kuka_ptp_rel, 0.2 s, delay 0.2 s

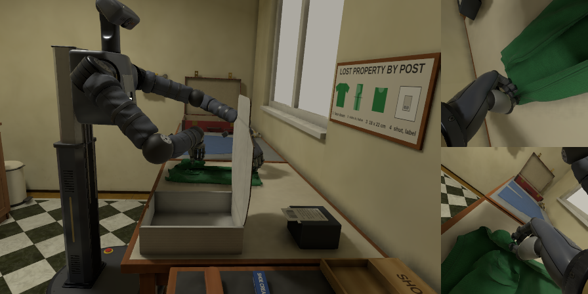R joints 49 22 -80 102 71 -41 -25, 373 118 55, -1 27 -96, -4 96 27, 0, tips 17 44 123, 22 58 126, 4 55 125, -13 50 121, -28 52 109. L joints 73 24 -93 63 79 -50 -38, 655 133 35, 18 36 -91, -30 91 30, 0, tips 17 -46 121, 22 -60 125, 4 -59 124, -12 -55 122, -27 -57 109. Torso joints 688. Base. Camera 495 -1186 442, 0 97 -23, 100 1 5

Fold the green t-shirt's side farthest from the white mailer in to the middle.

R: PTP_REL {A1 -0.35, A2 0.52, A3 0.15, A4 -0.02, A5 0.96, A6 0.66, A7 -1.28}
L: PTP_REL {A1 -0.11, A2 -0.12, A3 0.00, A4 -0.15, A5 -0.04, A6 0.07, A7 -0.01}
